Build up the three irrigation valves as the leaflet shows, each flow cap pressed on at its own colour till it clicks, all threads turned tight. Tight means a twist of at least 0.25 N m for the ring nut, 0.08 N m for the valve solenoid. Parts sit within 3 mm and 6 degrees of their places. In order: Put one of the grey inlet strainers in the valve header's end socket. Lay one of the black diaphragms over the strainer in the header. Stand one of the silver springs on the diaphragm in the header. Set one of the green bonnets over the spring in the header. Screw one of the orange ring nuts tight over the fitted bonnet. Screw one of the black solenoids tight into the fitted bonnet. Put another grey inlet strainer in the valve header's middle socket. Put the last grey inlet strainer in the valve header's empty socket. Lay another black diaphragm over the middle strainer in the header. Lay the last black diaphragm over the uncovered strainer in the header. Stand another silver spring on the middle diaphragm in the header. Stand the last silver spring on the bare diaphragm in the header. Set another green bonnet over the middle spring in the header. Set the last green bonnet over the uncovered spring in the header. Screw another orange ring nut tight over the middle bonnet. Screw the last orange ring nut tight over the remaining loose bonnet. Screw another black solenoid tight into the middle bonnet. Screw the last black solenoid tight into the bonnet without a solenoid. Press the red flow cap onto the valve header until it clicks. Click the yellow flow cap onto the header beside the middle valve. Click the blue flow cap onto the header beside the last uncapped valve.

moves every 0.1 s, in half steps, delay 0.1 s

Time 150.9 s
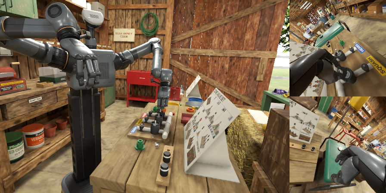C514 R457525379500600500576500435040t517518623i526575624m506574624r487540567e351486421 L528578487500600500515500599000t516465623i524442624m506455564r487458557e519483585

L496504501498500499500
L493506502497500501500t504490497r500499500
L495508502497500501500
L499510504
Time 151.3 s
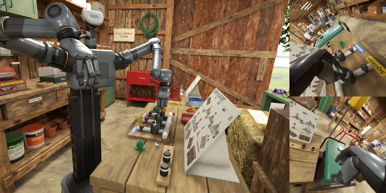C514 R457525378500600500576500435040t517518623i526575624m506574624r487540567e351486421 L527579487499600499515501599000t516465623i524442624m506455564r486458557e519484585

L499510502
L500510500
L500510500
L500510500
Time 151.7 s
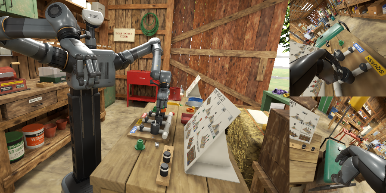C514 R457525378500600500576500435040t517518623i526575624m506574624r487540567e351486421 L527581487499600499515502599000t517465623i524442624m506455564r486457557e519483583

L500510500
L500510500
L500510500
L500510500
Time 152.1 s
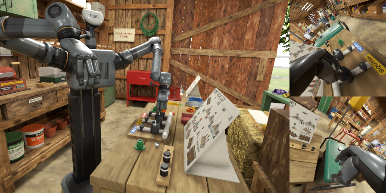C514 R457525378500600500576500435040t517518623i526575624m506574624r487540567e351486421 L527584487499600498515502599000t517465623i524442624m506455564r486457557e520482581

L500510500
L499510502
L499510502
L500504500t502492498i499508497
